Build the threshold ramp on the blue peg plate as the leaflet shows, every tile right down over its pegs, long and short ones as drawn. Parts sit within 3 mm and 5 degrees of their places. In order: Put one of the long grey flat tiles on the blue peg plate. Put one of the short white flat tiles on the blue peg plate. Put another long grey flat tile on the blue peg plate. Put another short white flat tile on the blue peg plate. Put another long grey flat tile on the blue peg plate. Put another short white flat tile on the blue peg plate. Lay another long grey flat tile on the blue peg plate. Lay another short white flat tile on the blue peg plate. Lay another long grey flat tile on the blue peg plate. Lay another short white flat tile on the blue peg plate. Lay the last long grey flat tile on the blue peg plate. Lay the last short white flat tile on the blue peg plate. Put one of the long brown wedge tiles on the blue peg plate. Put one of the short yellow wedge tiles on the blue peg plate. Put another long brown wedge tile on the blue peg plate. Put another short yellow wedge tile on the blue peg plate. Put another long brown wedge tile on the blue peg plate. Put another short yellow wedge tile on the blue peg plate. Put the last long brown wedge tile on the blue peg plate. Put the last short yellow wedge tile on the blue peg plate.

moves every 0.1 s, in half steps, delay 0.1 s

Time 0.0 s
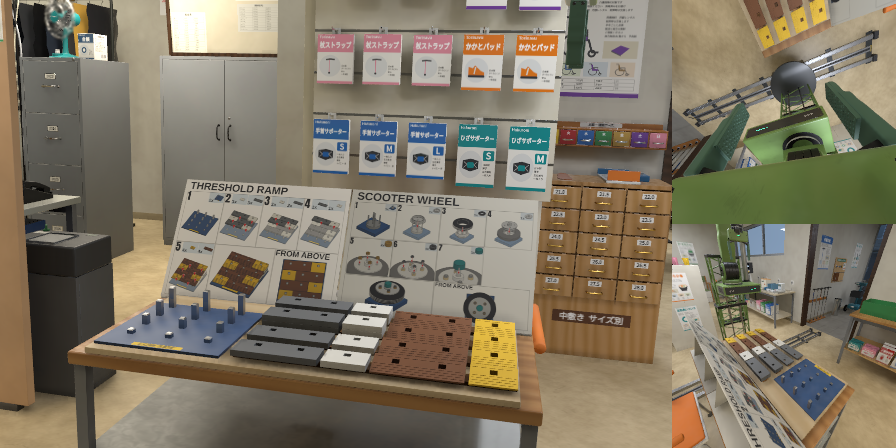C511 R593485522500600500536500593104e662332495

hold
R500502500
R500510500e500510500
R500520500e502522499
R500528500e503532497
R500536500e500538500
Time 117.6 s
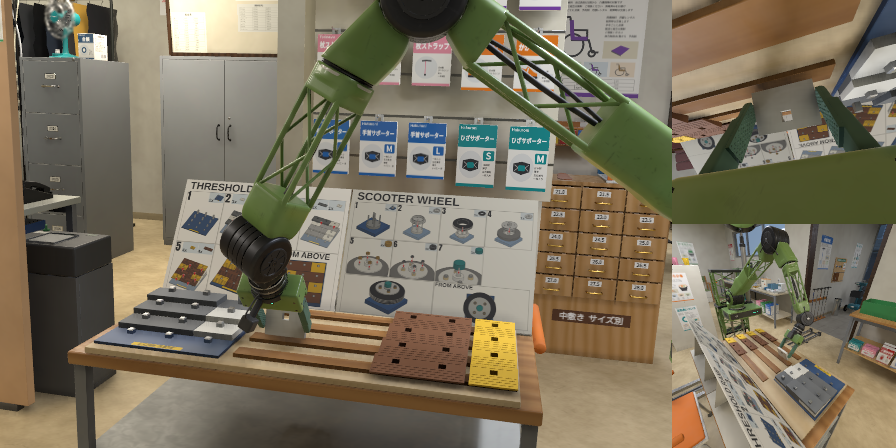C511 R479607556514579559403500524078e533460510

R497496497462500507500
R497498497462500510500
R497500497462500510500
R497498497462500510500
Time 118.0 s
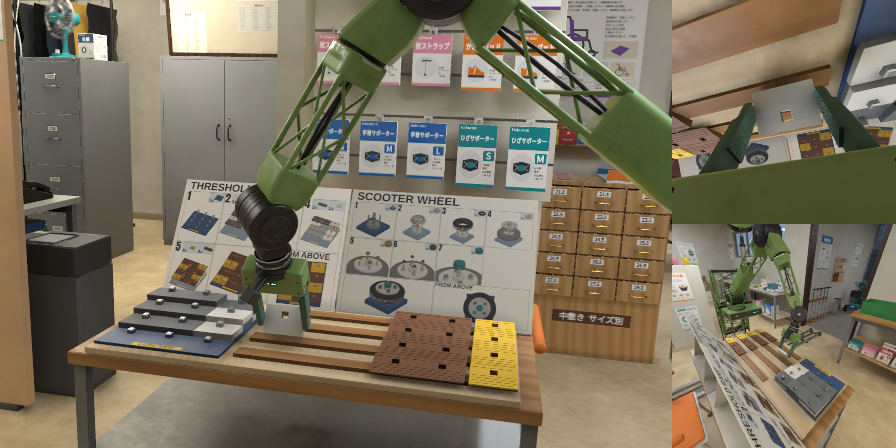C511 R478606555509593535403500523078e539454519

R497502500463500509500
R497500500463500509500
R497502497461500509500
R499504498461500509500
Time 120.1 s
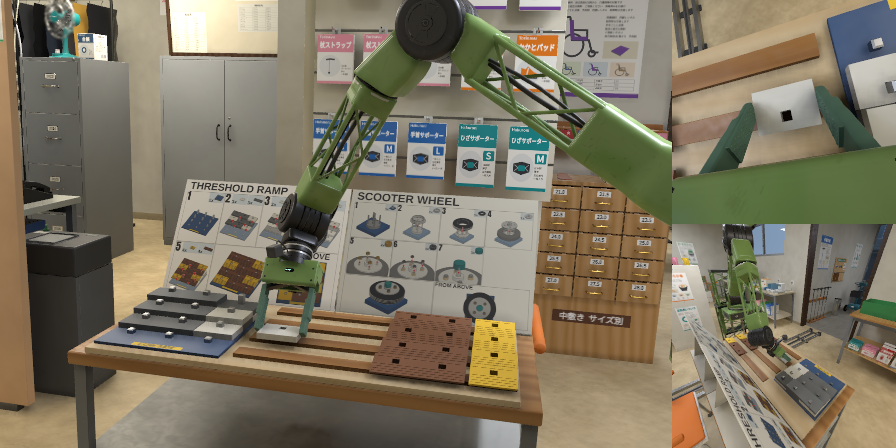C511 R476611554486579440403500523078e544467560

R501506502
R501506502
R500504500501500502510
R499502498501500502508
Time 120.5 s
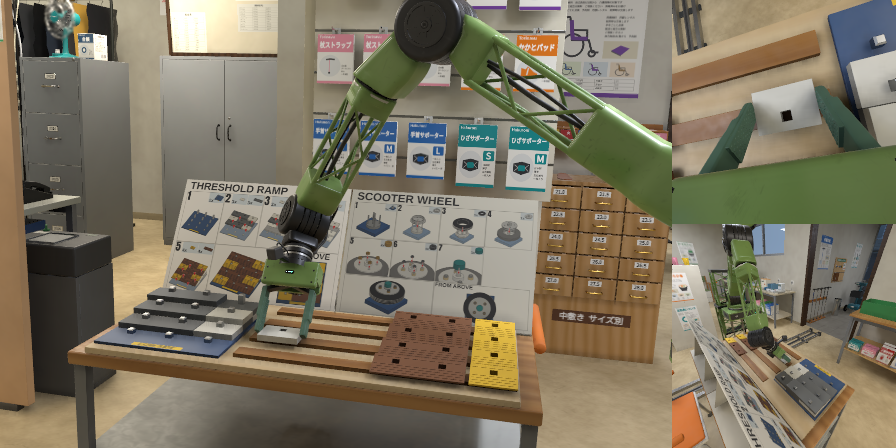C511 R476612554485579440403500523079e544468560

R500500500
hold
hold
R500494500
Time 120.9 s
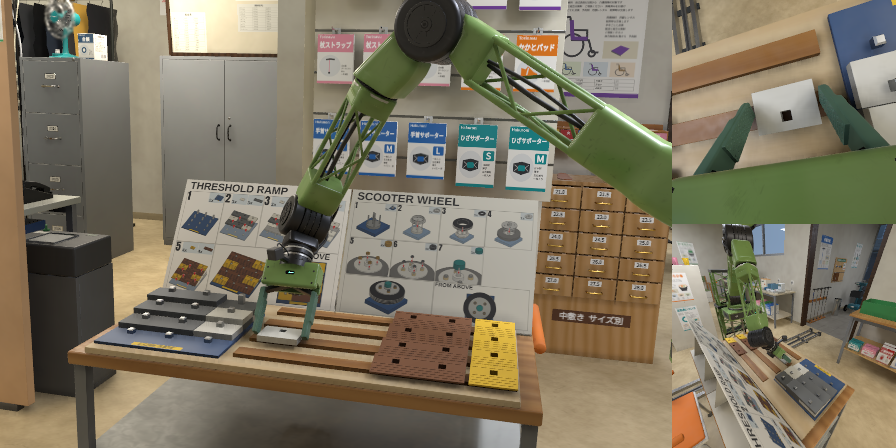C511 R476612554485579440403499523086e544468560

R500486500
R500482500
R500484500502502499500
R500486500502508496500
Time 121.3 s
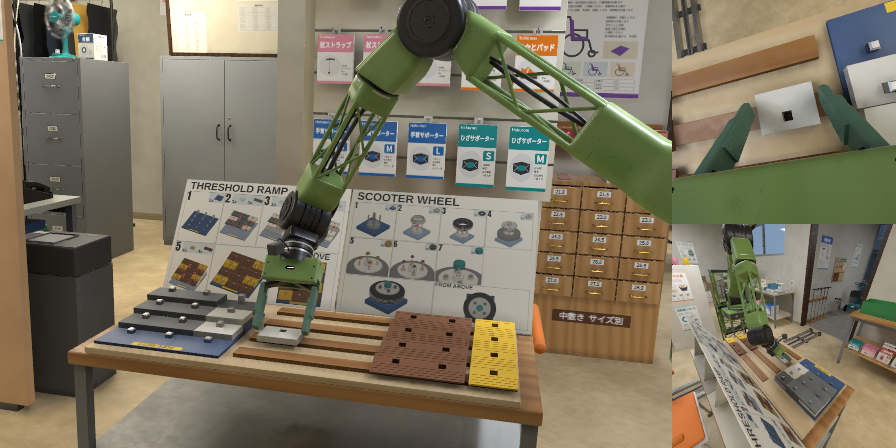C511 R476609554485579441403500524086e545465559

R502490499503514495500
R503492500505522491500
R504490502507528487500
R504492502507532487500
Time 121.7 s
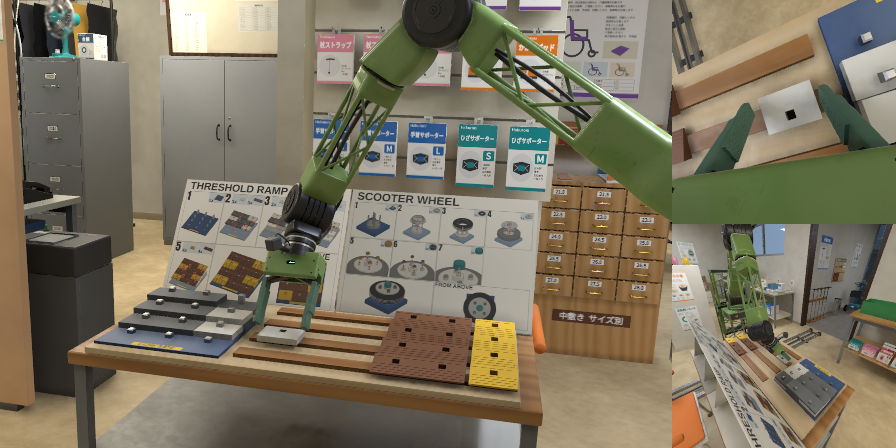C511 R477607554482582446408505539086e548460557

R503494500508532488484
R506498501510532487500
R506498501509532485500
R504498502509532485500
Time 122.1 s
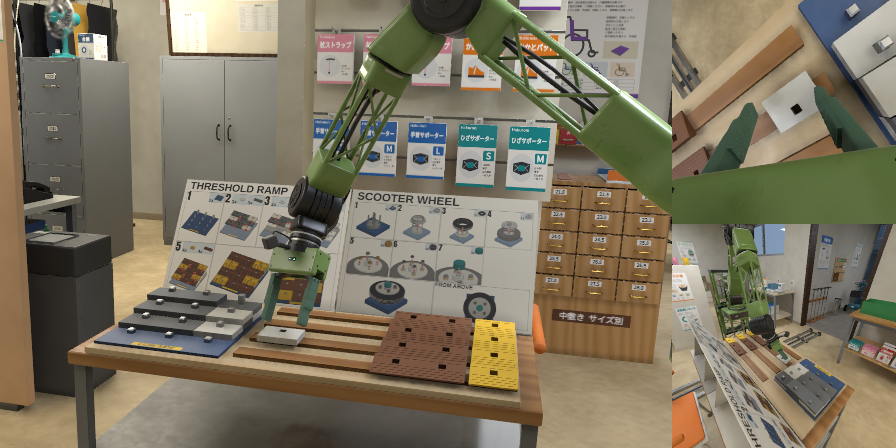C511 R478606555478588457422511561070e550455552

R503500500510532487500
R503500500508532488500
R504500502507532487500
R504502502509532485500
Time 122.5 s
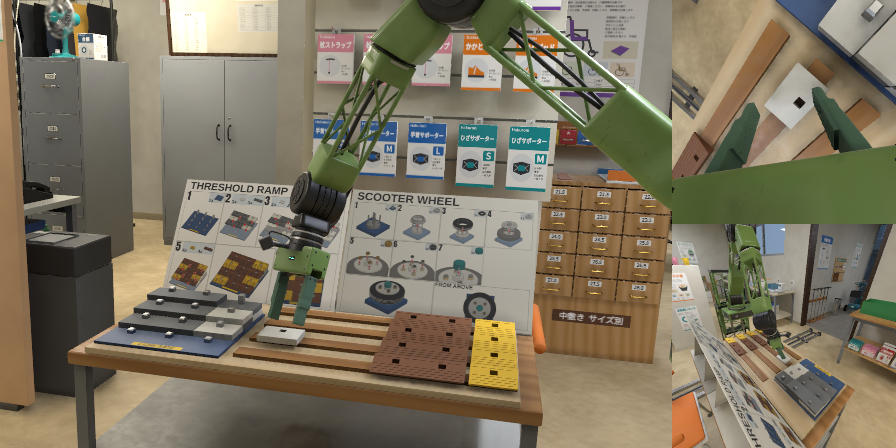C511 R479606555478592468441514580070e551452548

R504502502510532487500
R504502502510532487500
R504502502509532485500
R504504499507532487500
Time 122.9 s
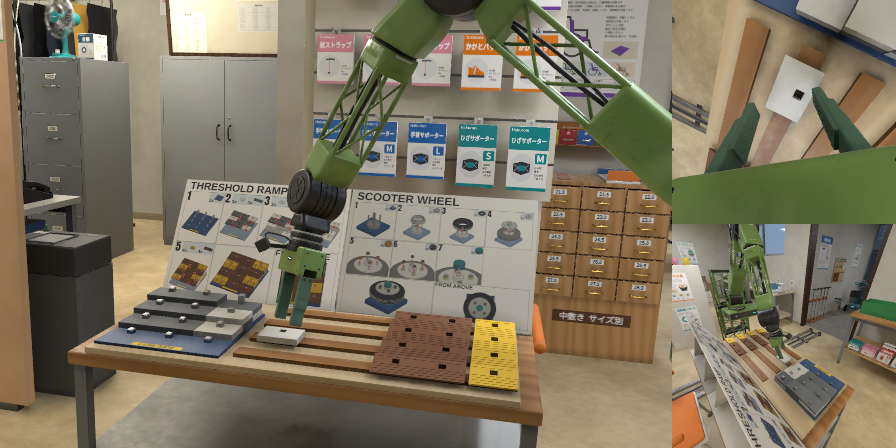C511 R480606555482596479464513593070e551449543

R504504499508532488500
R506504501510532487500
R504504502509532485500
R504504502509532485500
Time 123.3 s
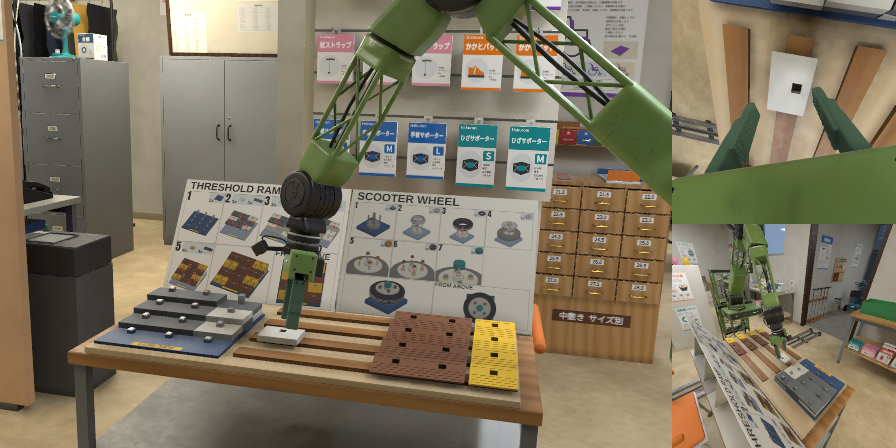C511 R481607555488599489489509599070e549449538

R506504501509532485500
R506504501507532487500
R504504502508532488500
R503504500507526489500
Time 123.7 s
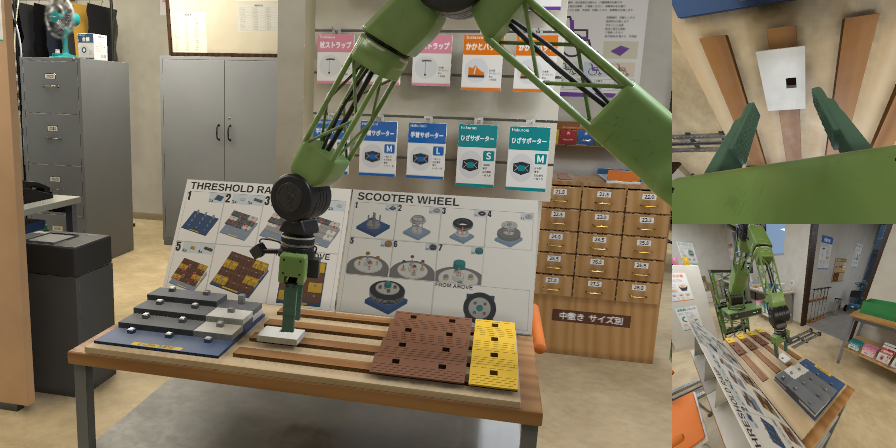C511 R482608556496600498515503599070e547450535

R503502500505518491500
R501500502503510495500
hold
hold
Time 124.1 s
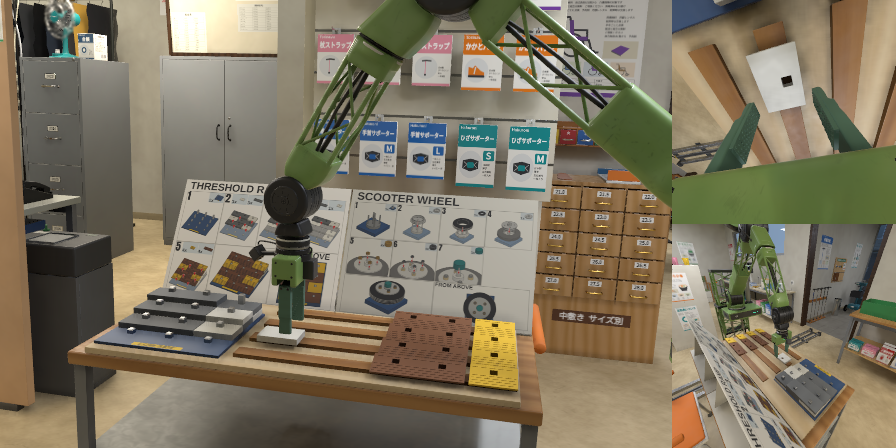C511 R482608556500600500524500597070e546451534

hold
hold
R502510499
R502520499498498501500
R502524499
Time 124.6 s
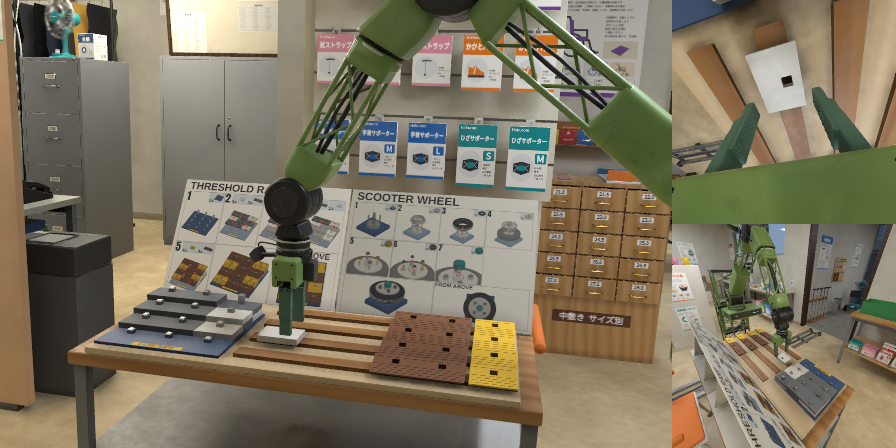C511 R482610555500600500523500597070e545452534

R500520500
R500514500
R500508500
hold
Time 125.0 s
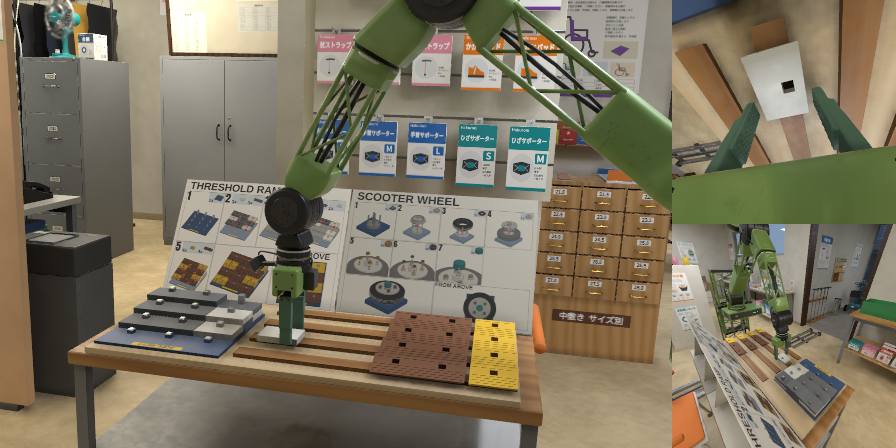C511 R482614555500600500523500597070e543454535

R500500500500500500460
R500500500500500500460
R500500500500500500460
R500500500500500500460
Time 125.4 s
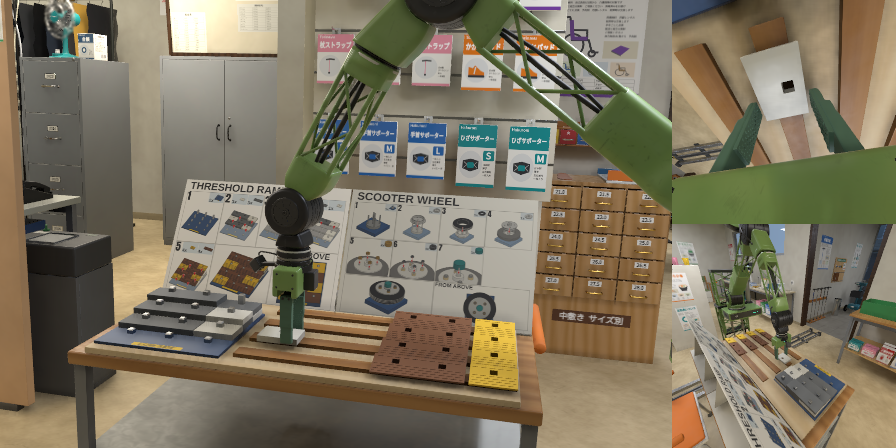C511 R482614555500600500523500597056e543454535

R500500500500500500490
R500500500500500500490
R500498500500500500490
R500482500
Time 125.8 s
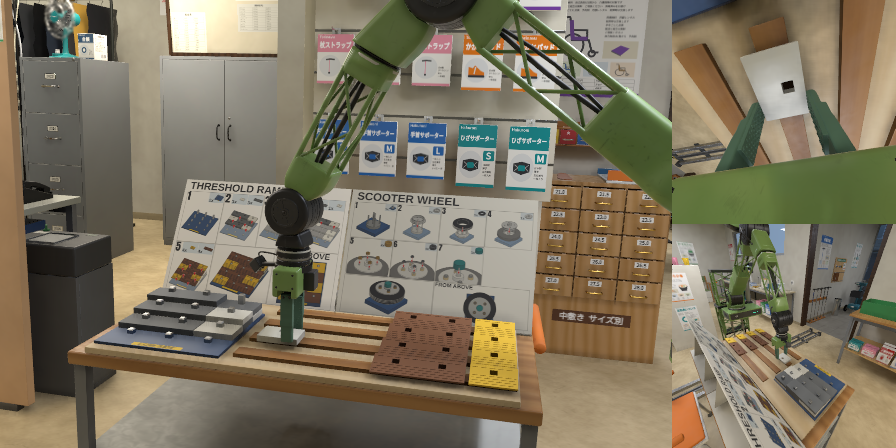C511 R482613555500600500523500597055e543454535

R498462504
R491446515
R478440528
R464448547
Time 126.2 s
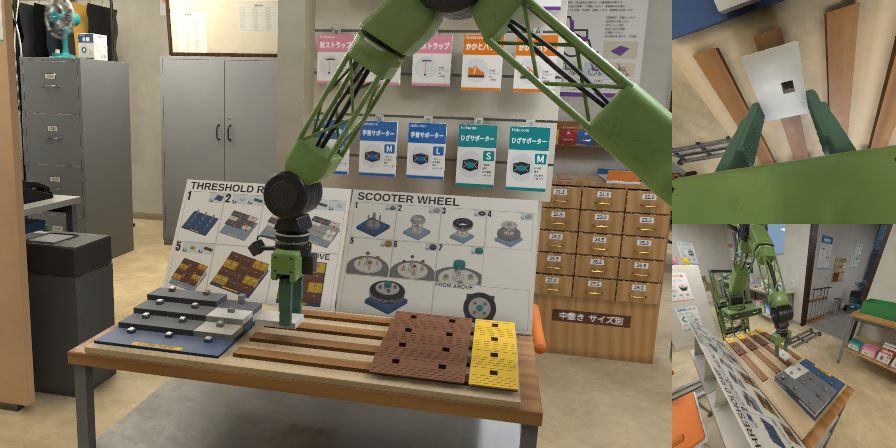C511 R480603559500600500523500597055e548449535

R452462564
R445478575
R441490580
R439498580
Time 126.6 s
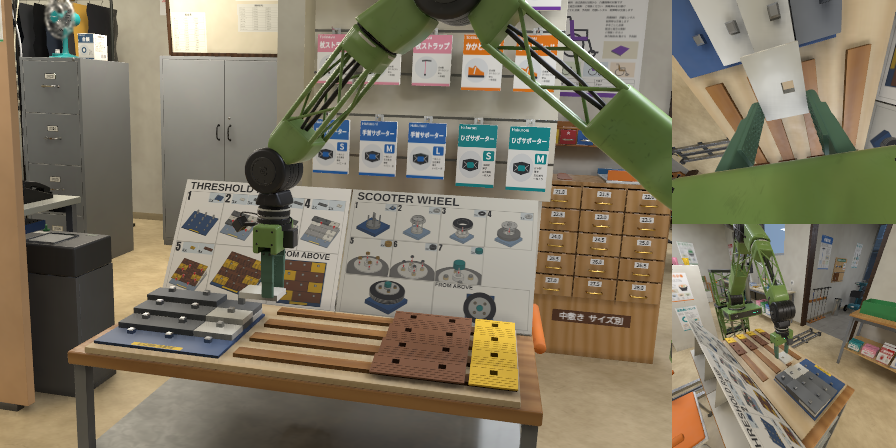C511 R468597575500600499522501597055e546455543

R443502576
R457506558
R472512538
R487512518
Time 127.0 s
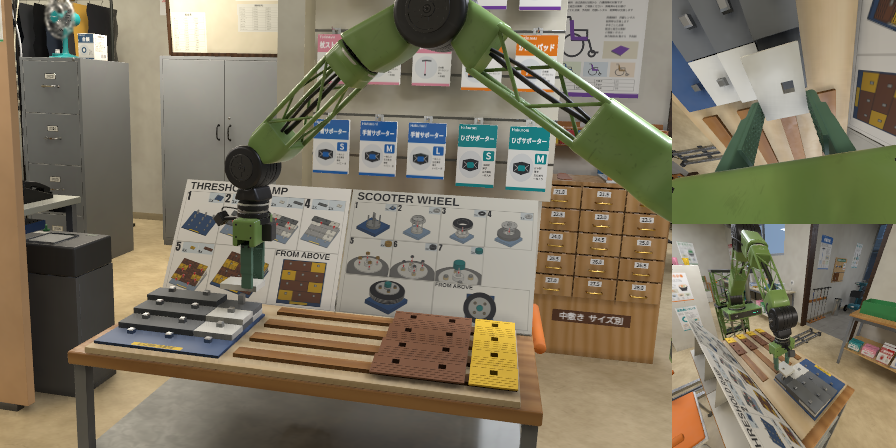C511 R458598588500600499523501597055e542464550

R497512505
hold
hold
R500500500
hold
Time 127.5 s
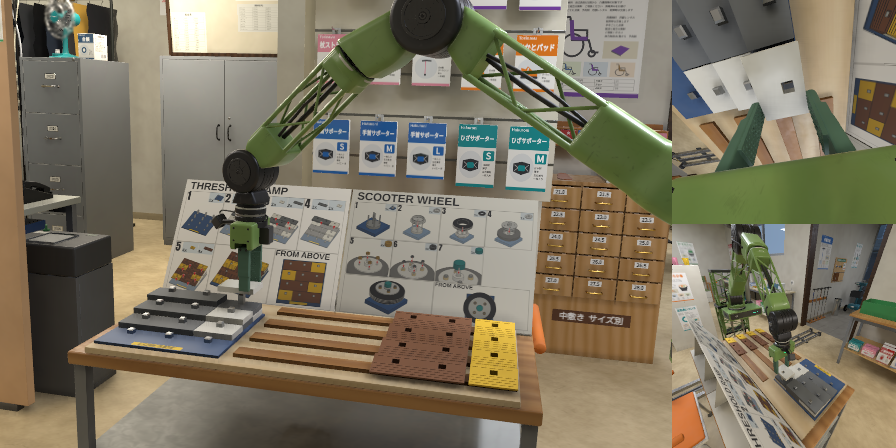C511 R458600589500600500523500597055e541465551

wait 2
R499506498
R499514498502502499500
R500516500
R500514500500500500500
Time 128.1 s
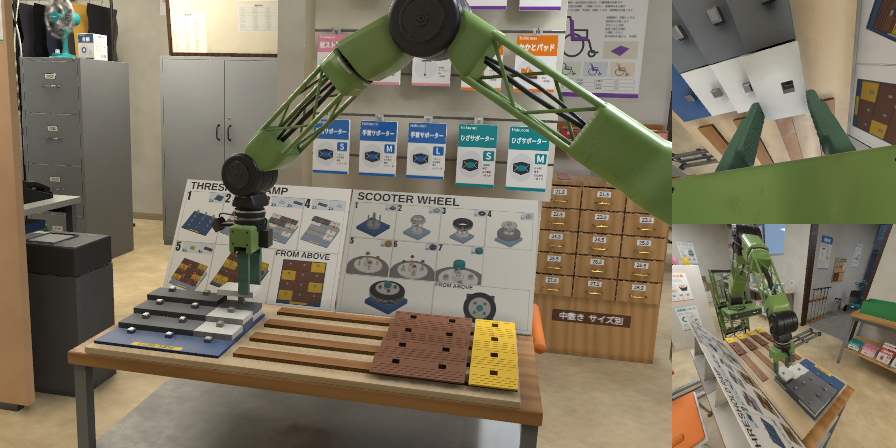C511 R458602588500600500523500597055e540467551

R500520500
R500528500
R500524500
R500516500
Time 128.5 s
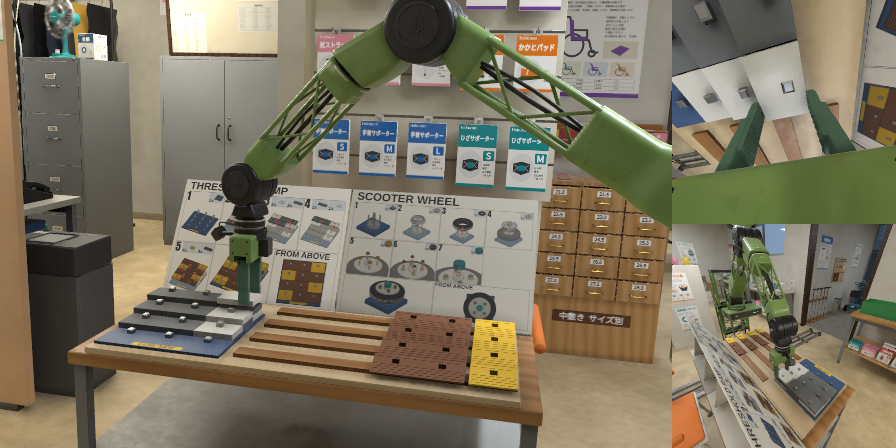C511 R458607588500600500523500597055e538470551

hold
R500502500
hold
hold
R500500500500500500510
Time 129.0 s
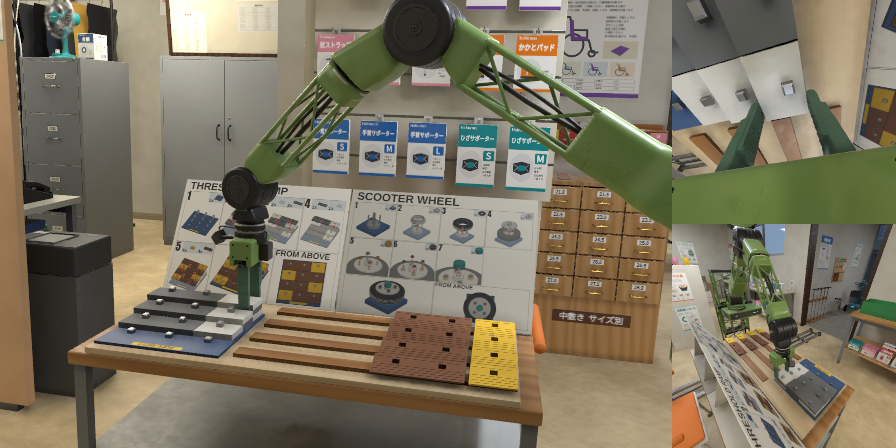C511 R458608588500600500523500597055e538470552

R500500500500500500505
hold
hold
R500498500
